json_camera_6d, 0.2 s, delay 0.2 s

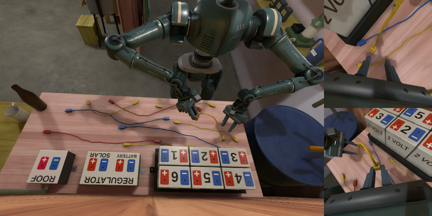R 163 39 724, 46 74 49, -61 67 -43, 16. L 371 110 839, -22 81 55, -49 -58 65, 40. Base. Camera 836, 6 -49 -87
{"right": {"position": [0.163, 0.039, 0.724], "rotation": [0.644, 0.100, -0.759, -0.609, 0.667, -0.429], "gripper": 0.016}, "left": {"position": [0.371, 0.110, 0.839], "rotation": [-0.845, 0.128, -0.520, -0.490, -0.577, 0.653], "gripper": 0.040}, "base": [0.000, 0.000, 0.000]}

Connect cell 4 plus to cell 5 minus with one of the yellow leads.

{"right": {"position": [0.163, 0.039, 0.724], "rotation": [0.644, 0.100, -0.758, -0.609, 0.667, -0.430], "gripper": 0.000}, "left": {"position": [0.372, 0.125, 0.838], "rotation": [-0.893, 0.094, -0.440, -0.402, -0.606, 0.686], "gripper": 0.040}, "base": [0.000, 0.000, 0.000]}
